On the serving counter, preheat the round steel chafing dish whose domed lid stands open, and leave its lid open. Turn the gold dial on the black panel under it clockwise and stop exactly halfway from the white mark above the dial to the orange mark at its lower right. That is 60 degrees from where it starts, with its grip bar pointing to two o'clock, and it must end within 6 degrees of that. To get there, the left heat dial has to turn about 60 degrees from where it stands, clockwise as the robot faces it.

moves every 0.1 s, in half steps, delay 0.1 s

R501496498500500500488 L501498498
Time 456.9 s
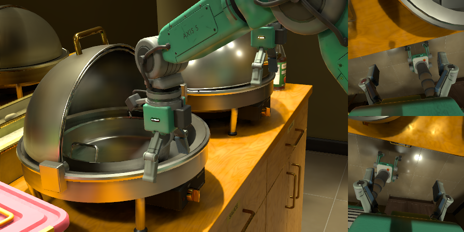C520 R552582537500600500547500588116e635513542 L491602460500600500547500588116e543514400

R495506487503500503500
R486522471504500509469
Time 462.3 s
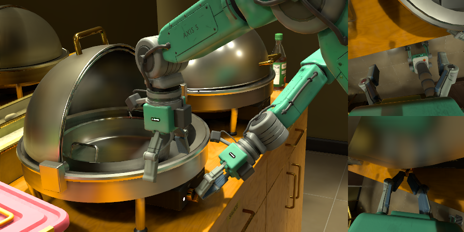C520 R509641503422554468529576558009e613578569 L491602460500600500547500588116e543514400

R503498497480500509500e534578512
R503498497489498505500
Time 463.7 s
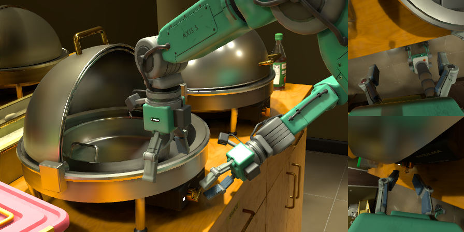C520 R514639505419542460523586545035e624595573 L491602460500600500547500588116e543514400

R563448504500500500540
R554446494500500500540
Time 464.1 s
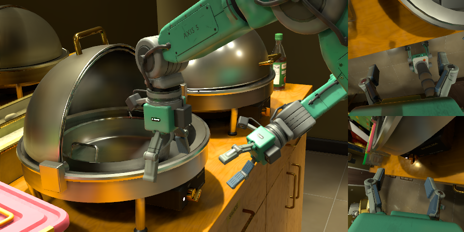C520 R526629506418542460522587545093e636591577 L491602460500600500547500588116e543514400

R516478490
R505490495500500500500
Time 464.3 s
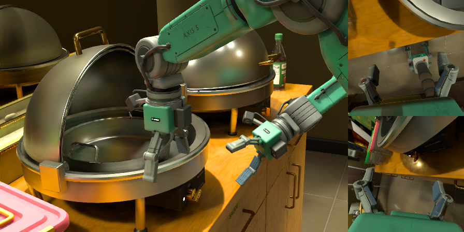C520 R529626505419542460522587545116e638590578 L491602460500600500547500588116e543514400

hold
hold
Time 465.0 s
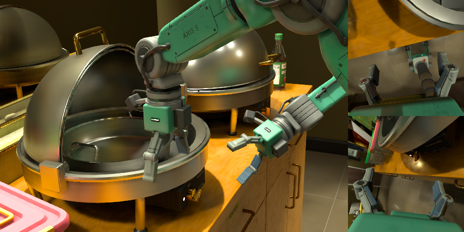C520 R529625505418542460522587545116e638589578 L491602460500600500547500588116e543514400

hold
hold
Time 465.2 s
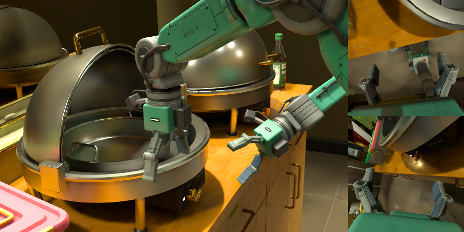C520 R529625504418542460522587545116e638589578 L491602460500600500547500588116e543514400

hold
hold
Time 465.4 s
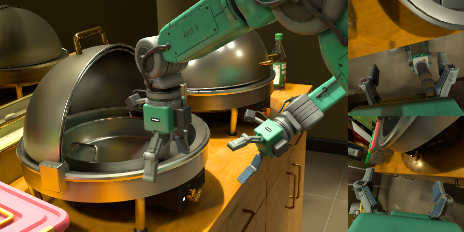C520 R529625504418542460522587545116e638589578 L491602460500600500547500588116e543514400

hold
hold
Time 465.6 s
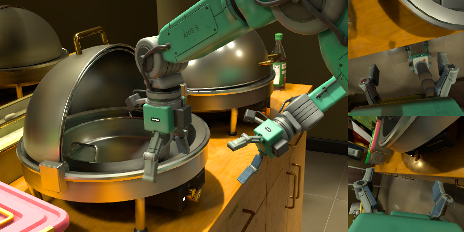C520 R529625504418542460522587545116e638589578 L491602460500600500547500588116e543514400

hold
hold
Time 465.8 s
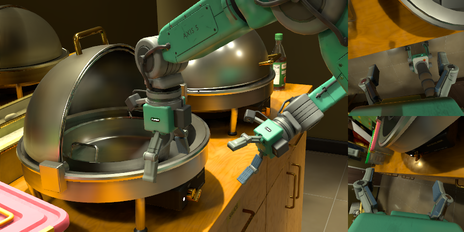C520 R529625504418542460522587545116e638589578 L491602460500600500547500588116e543514400

hold
hold
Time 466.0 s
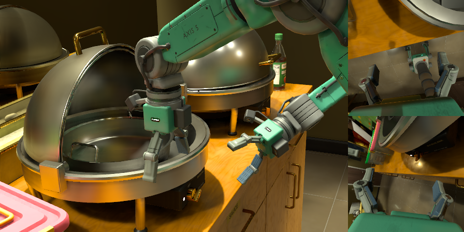C520 R529625504418542460522587545116e638589578 L491602460500600500547500588116e543514400

done
